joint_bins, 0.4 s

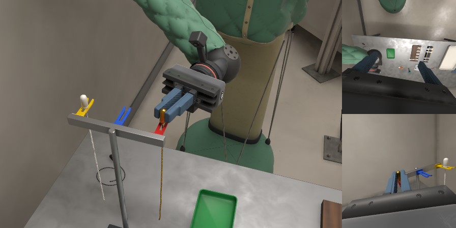R joints 117 8 -123 102 -164 88 121, 894 118 394, 99 -10 10, -10 -100 0, 10. L joints -20 133 48 114 134 -89 50, 586 262 548, 0 0 -100, 0 100 0, 110. Torso joints 688. Camera 1313 340 834, -65 -33 -68, -45 89 1

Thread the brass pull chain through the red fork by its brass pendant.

126 127 127 126 127 128 129 0 128 128 128 128 128 128 128 255 129
